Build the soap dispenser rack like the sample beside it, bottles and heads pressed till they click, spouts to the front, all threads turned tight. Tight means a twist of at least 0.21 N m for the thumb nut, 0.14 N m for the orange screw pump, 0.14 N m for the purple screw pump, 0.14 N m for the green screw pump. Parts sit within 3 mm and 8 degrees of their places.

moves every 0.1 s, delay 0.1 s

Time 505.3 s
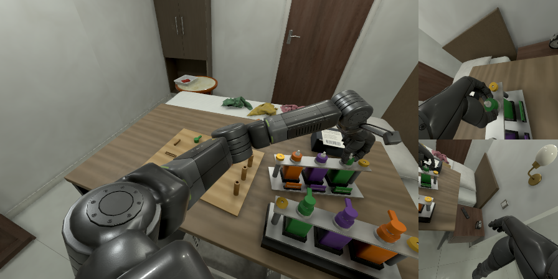C538 R619548212499600500582500558096t515488623i521606624m504606625r487607622l472604602e571511125 L610601352499600500403499475024t520473624i524434625m506435624r490460559l478460554e512572342 E554537

L498499502500520499500t498499500i500500499m500501500r500501501l500501501
Lt497502500i500498500m500500499
Lt497503500i500496500m500499499
Li500497500m500498499r500500501
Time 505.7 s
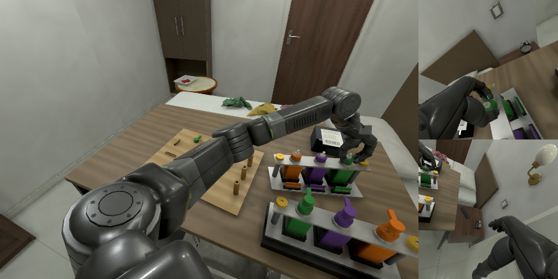C538 R619548213499600500582500558096t515488623i521606624m504606625r487607622l472604602e571511126 L610600352501600500400501506025t522474624i524435625m506433625r490460559l478460554e512572343 E554537

Lt498503500i500497500m500498500
Lt499503500i500497500m500497500
Lt499502500i500497500m500497500
Lt498501500i500497500r500500502l500500502
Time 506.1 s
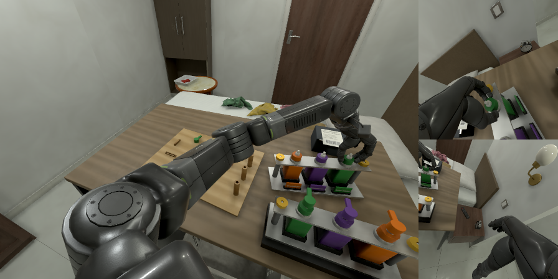C538 R619548212499600500582500558096t515488623i521606624m504606625r487607622l472604602e571511125 L610601353500600500400500506032t519478624i524430625m506431624r490460560l478460554e512572342 E554537

L499499500t497501500m500498501r500499503l500500503
Lr500500504
Lr500499503
Lt499500500m500499500r500500502l501500502
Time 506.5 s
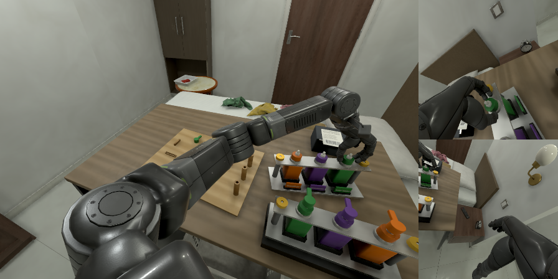C538 R619548212499600500582500558096t515488623i521606624m504606625r487607622l472604602e571511126 L610601353500600500400500506036t516479624i524428625m506428625r490460563l478460557e512572342 E554537

Lr500500502
hold
L499499500500499500500l500501501
L499499500500485501500
L499499500500468501500
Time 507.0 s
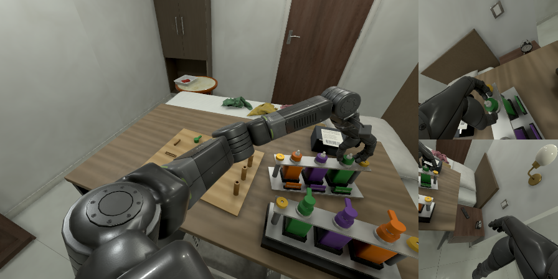C538 R619548212499600500582500558096t515488623i521606624m504606625r487607622l472604602e571511126 L610601353500600500400500503037t515479624i524427625m506427625r490460566l479461559e512572342 E554537

L498499500500458500500
L498499500500456499500
L499499500500469499500
L500499500500486500500
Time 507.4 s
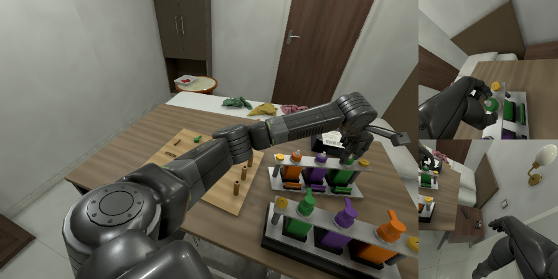C538 R619548212499600500582500558096t515488623i521606624m504606625r487607622l472604602e571511126 L610601353500600500414500450037t515479624i524427625m506427625r490460566l478461559e512573342 E554537

hold
L499499500500500500500t500498500i500501500m500501500
Lt500495500i500504500m500505500
hold
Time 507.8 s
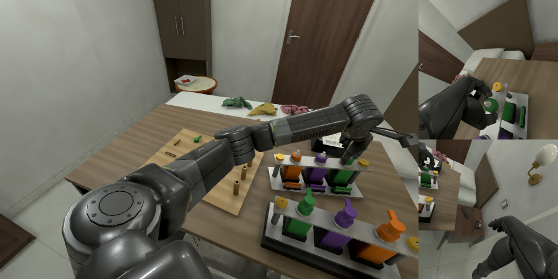C538 R619548212499600500582500558096t515488623i521606624m504606625r487607622l472604602e571511126 L610601353500600500417500444035t516478624i524428625m506428625r490460566l478461559e513573341 E554537

Lt499495500i500504500m500505500
Lt499501500i500504500m500505500
L499499501i500504500m500505500
Lt500498499i500499500m500501499
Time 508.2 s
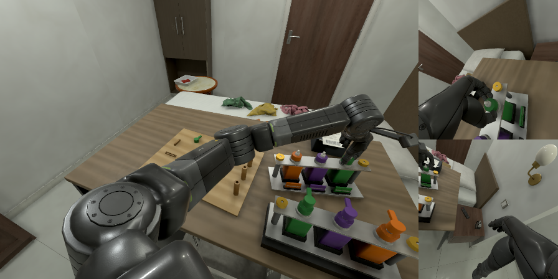C538 R619548213499600500582500558096t515488623i521606624m504606625r487607622l472604602e571511126 L610601353500600500417500444028t515476625i524433625m506433626r490460566l478461559e513573341 E554537

Lt501489498i500501500m500502499r500500499
Lt501483496i499504499m500505498r500500497l501500497
Lt502481495i499508498m500507497
L499499501500501500500m500508497r500500497
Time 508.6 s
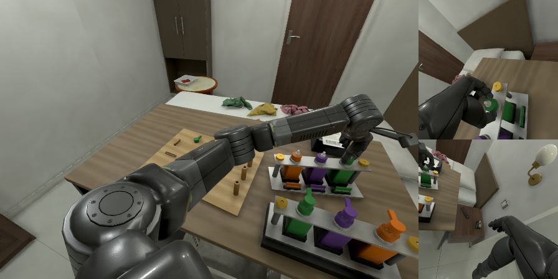C538 R619548213500600500582500558096t515488623i521606624m504606625r487607622l472604602e571511126 L610601353500600500417500445026t515474624i524433625m506433625r490460564l479461558e513573341 E554537

L499499501500512500500r500500497l501499498
L499499501500527500500l501499498
L499499500500536500500t500483496r500500497l500500498
L499499500500538499500t497485496i499507498m500506498l500500498
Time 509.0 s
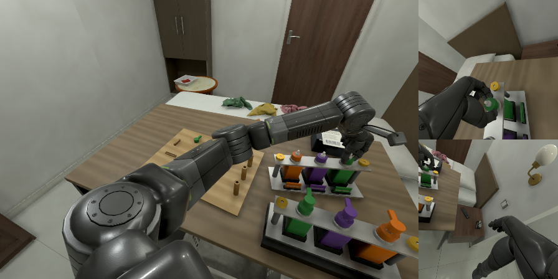C538 R619548213499600500582500558096t515488623i521606624m504606625r487607622l472604602e571511126 L610601353499600500406499466024t519473624i524433625m506435625r491460561l480460555e512573342 E554537

L499498500499539499500t494483496i499508498m500506498r500499497l500500498
L499499499499538500500t493486496i499507498m500505498r500500498
L499499500500527500500t496495498i500503499m500502499r499500500
Lt499501500i500499500m501500500r500500502l500500501
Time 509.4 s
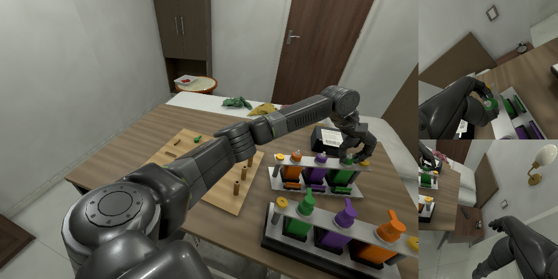C538 R619548213500600500582500558096t515488623i521606624m504606625r487607622l472604602e571511126 L610601352500600499401500517023t522472624i523434625m505434625r491460558l479460553e513571342 E554537

L499499502501503499500t499501500i500497501m500499500
Lt499502500i500496500m500498500r500500501
Lt498502500i500496500m500498500
Lt498504500i500496500m500496500
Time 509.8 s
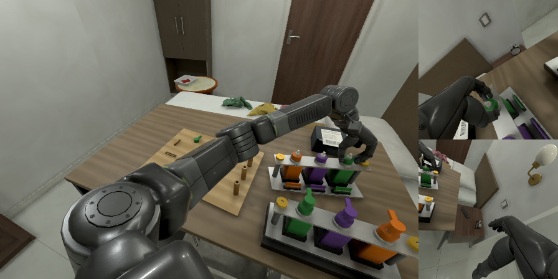C538 R619548213499600500582500558096t515488623i521606624m504606625r487607622l472604602e571511126 L610600353500600500403500523028t523475624i523431625m506433625r490460560l479460554e515570341 E554537

hold
Lm500497500l500500501
L498499500t497501500m500498500r500500502l500500502
Lt496501500
Lt496501500r500500502l500500502
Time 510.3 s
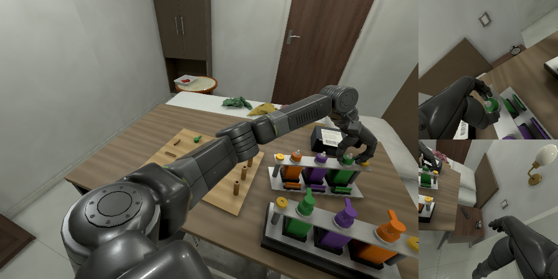C538 R619548212499600500582500558096t515488623i521606624m504606625r487607622l472604602e571511126 L610601353500600500403500523036t520479624i523428625m506429625r490460560l478460555e515570341 E554537

Lt497500500m501499500r500500502
Lt498500500r500500502l500500502
Lr500500502
Lt499500500i500499500r500500502l500500502
Lr500500502e499494503
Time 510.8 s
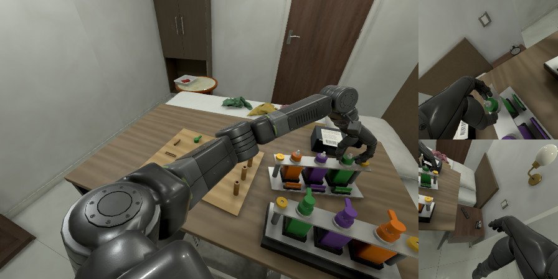C538 R619548212499600500582500558096t515488623i521606624m504606625r487607622l472604602e571511126 L610601353500600500403500523037t516479624i523428625m507427625r490460564l478460558e515570341 E554537

Lr500500502e497488506
L499498501500500500500l501500501e496484507
Le496484506
Le496483506
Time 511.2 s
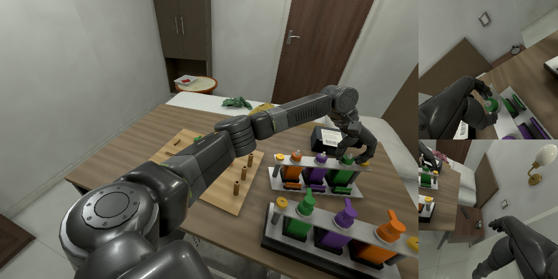C538 R619548213499600500582500558096t515488623i521606624m504606625r487607622l472604602e571511125 L610601353500600500403500523037t515479624i524427625m507427625r490460566l479461559e514567343 E554537

Le496484505
Le497483505
Le497482504
L498499500e498483503
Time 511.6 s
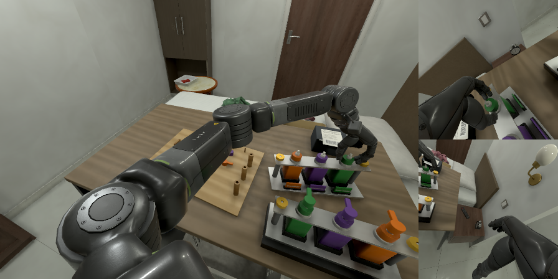C538 R619548212499600500582500558096t515488623i521606624m504606625r487607622l472604602e571511125 L610601353500600500403500523037t515479624i524427625m507427625r490460566l479460559e512560345 E554537

Le499487502
hold
hold
hold
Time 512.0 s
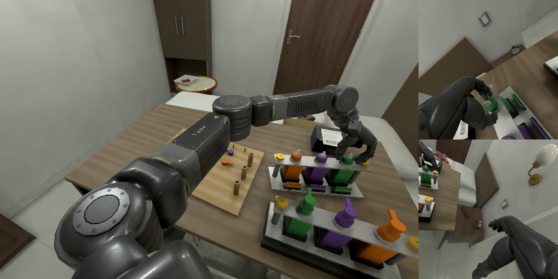C538 R619548212499600500582500558096t515488623i521606624m504606625r487607622l472604602e571511126 L610600353500600500403500523037t515479624i524427625m507427625r490460566l479460559e511554346 E554537

hold
L499494500
L499487500
L499477500
L496470501500499500500t500499500i500502500m500501500
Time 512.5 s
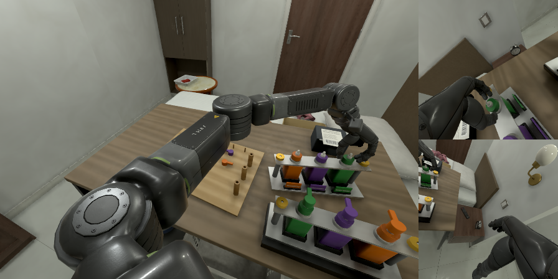C538 R619548212499600500582500558096t515488623i521606624m504606625r487607622l472604602e571511125 L610598353500600500403500523037t515479624i524427625m507427625r490460566l479460559e511553345 E554537

L484465504500493500500t500495499r500500499
L470466508500485500500t500499500r499500500
L455476512500481500500t500495500i500502500m500502500r500500499
L447488513500481500500t500501500i501500500m500500501r500500501e445489521
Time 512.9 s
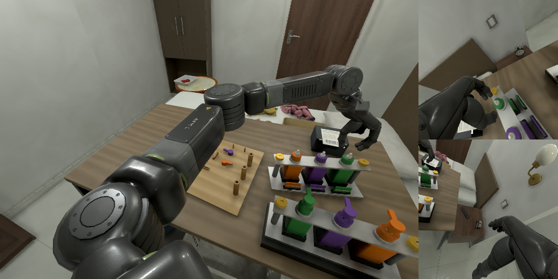C538 R619548212499600500582501558096t515488623i521606624m504606625r487607622l472604602e570511126 L604586354500600500401500513033t515476624i523429625m507428625r490460566l479460559e504547349 E554537

L445498514499481500500i500499500e444493517
L446502513499482500500i500499500e446497512
L446506513499481500500e446499508
L448508513500481500500
